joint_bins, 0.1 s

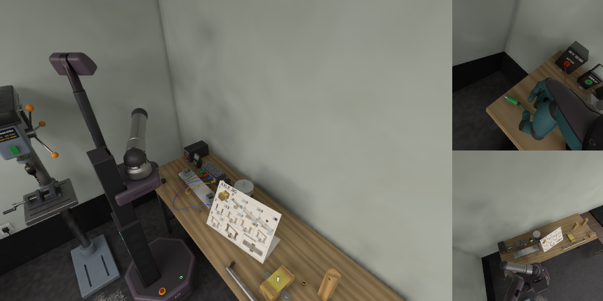R joints -60 74 14 109 42 -49 3, 235 399 29, -6 16 -99, 95 33 0, 10, tips 17 29 106, 17 65 108, 6 44 74, -10 40 66, -21 40 59. Torso joints 859. Base. Camera -173 -1129 1229, 50 65 -57, 78 -62 -3

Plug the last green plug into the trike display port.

127 130 128 125 130 129 126 33 128 127 129 128 129 129 128 128 128 128 128 128 128 128 128 128 128 128 128
